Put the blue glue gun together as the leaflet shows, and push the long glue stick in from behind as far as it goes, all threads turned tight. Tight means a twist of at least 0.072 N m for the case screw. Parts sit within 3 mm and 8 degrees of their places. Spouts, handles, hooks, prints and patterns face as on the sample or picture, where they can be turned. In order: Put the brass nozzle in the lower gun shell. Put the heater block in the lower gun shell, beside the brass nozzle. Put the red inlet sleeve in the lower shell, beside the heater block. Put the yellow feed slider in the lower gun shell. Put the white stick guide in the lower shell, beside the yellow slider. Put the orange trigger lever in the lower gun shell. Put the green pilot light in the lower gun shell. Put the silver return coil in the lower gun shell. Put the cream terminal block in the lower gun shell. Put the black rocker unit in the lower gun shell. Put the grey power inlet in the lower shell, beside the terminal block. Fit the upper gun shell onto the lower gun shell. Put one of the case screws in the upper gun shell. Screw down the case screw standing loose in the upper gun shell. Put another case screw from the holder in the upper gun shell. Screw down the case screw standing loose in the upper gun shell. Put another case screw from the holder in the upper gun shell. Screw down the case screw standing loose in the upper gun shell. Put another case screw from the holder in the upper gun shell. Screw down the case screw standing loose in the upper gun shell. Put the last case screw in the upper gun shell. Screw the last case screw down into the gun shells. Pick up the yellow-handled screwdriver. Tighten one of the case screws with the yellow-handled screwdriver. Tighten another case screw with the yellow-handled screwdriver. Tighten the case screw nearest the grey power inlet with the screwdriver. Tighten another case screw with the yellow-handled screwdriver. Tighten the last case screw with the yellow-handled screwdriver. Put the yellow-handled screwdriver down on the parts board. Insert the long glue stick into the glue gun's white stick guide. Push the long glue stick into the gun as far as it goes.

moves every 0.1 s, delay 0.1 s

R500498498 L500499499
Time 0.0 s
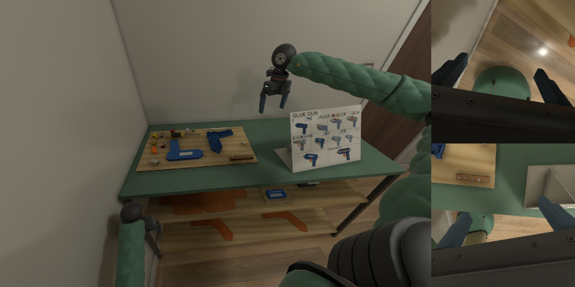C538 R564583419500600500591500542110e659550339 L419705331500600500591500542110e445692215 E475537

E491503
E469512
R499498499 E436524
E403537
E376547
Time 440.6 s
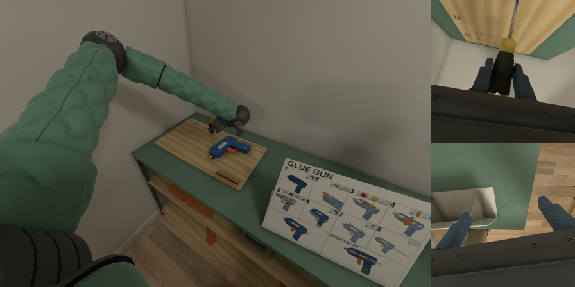C540 R681582318500600500594500466110e692549194 L494624425444565551435503424033e416526380 E520540

L498503500499518499500e483505497
L498503500499517500500e480514498
L499503500499515500500
L498503500498509500500
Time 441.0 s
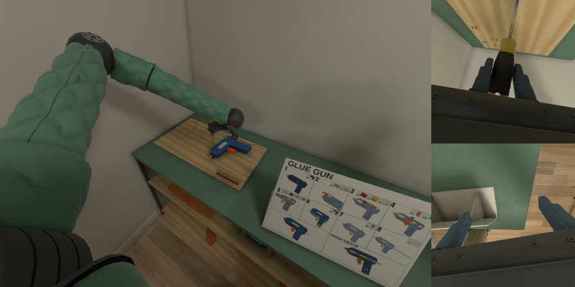C540 R681582318500600500594500466110e692549194 L494624425458565564418504442033e408527378 E520540

hold
L499503499
hold
hold
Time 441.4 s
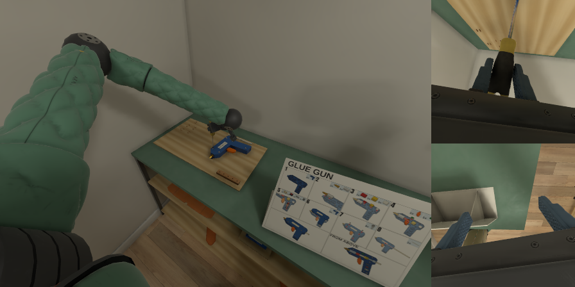C540 R681582318500600500594500466110e692549194 L494624426461565565416503446033e405527377 E520540

L497501499499497499500
L497498499499494499500
L498494499499495500500
L498490499
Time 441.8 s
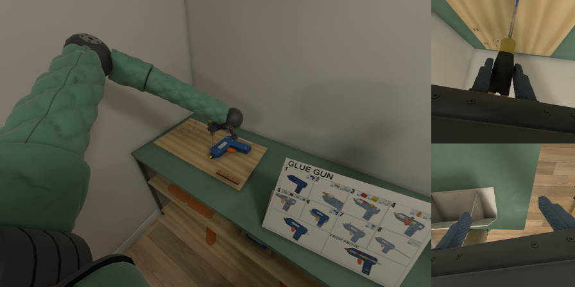C541 R681582318500600500594500466110e692549193 L494624425458566563419503442033e406528377 E520540

L496489500
L494492501
L495495502
L497498501
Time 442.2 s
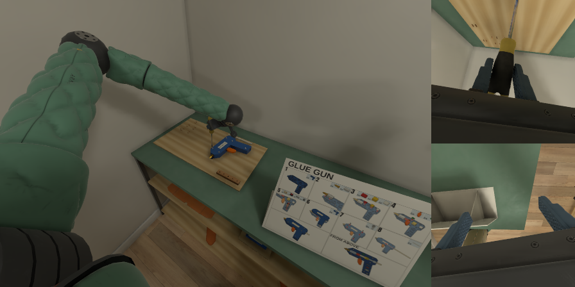C541 R681582317500600500594500466110e692549193 L493621426457566562419503441033e405526376 E520540

hold
hold
L496501507496499496500
L493503514491497492500
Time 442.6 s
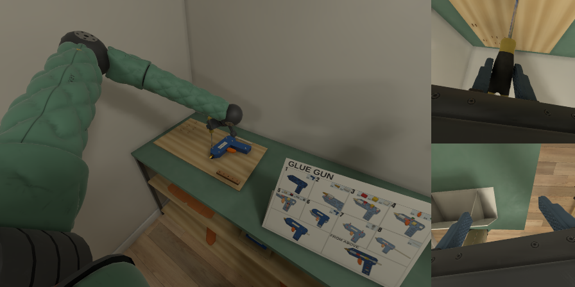C541 R681582317500600500594500466110e692549193 L493621426457566562419503441033e404526376 E520540

L491504519488496489500
L491504521486496489500
L491505522486497488500
L492506522486497488500
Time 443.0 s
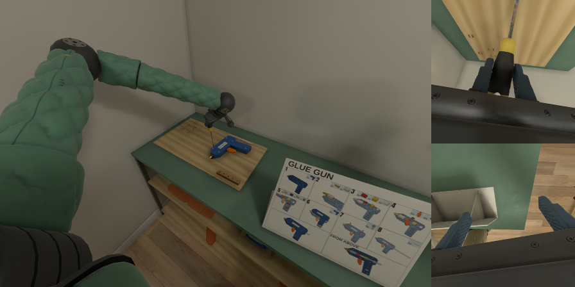C541 R681582317500600500594500466110e692549193 L490623435465582545423503436033e397530375 E520540

L492506521486496488500e494513500
L492506521487496488500e497513501
L492509521487496488500
L492512522487497488500
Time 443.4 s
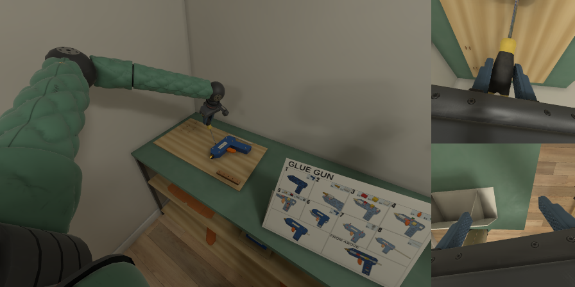C541 R681582317500600500594500466110e692549193 L487627444479594525428503431033e391535373 E520540

L492513522488496487500
L491514522488496487500
L492514522488496487500
L493515522487496486500
